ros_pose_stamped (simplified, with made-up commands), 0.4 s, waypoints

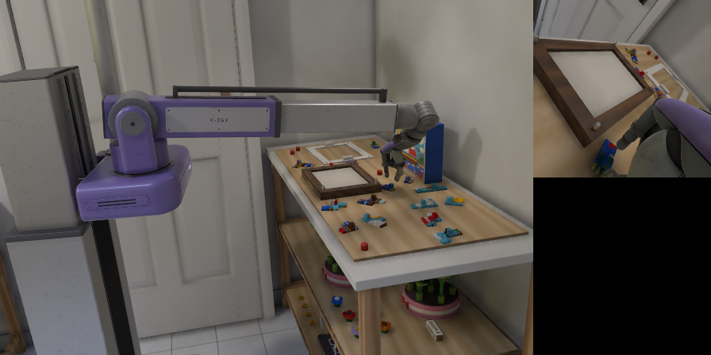R 750 230 59, 0 0 -100, -46 89 0, 11, tips 15 26 122, 16 68 123, 7 36 87, -9 31 78, -19 33 70. Base. Camera 355 -1212 582, 1 95 -33, 100 -3 -8
pose: {position: {x: 0.7499, y: 0.2304, z: 0.0591}, orientation: {x: 0.239, y: -0.971, z: -0.001, w: 0.000}}
gripper: {position: 0.0112}
thumb: {thumb_x: 0.0153, thumb_y: 0.0260, thumb_z: 0.1221}
index: {index_x: 0.0156, index_y: 0.0684, index_z: 0.1230}
middle: {middle_x: 0.0065, middle_y: 0.0360, middle_z: 0.0872}
ring: {ring_x: -0.0087, ring_y: 0.0314, ring_z: 0.0779}
little: {little_x: -0.0186, little_y: 0.0326, little_z: 0.0703}
base: {forward: 0.0000, left: 0.0000, turn_left: 0.000}

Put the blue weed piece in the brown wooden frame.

pose: {position: {x: 0.7508, y: 0.2312, z: 0.0334}, orientation: {x: 0.239, y: -0.971, z: -0.001, w: 0.000}}
gripper: {position: 0.0108}
thumb: {thumb_x: 0.0152, thumb_y: 0.0263, thumb_z: 0.1222}
index: {index_x: 0.0156, index_y: 0.0685, index_z: 0.1231}
middle: {middle_x: 0.0065, middle_y: 0.0360, middle_z: 0.0870}
ring: {ring_x: -0.0090, ring_y: 0.0312, ring_z: 0.0780}
little: {little_x: -0.0179, little_y: 0.0327, little_z: 0.0710}
base: {forward: -0.0001, left: -0.0001, turn_left: 0.000}
